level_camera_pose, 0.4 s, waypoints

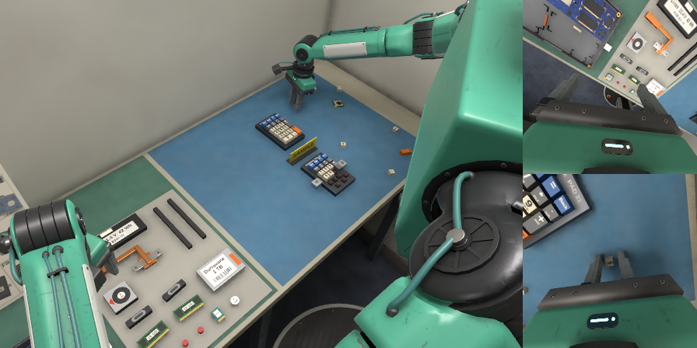R 167 923 1116, -8 100 -4, -45 0 89, 30. L -250 686 298, 0 100 0, 39 0 92, 110. Base. Camera 943, 4 76 65, 100 -6 0
R542731529492600496455500589030 L437671324500600500539500592110 B500500500

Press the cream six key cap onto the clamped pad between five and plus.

R542731529492600496454500589000 L437672324500600500539500592110
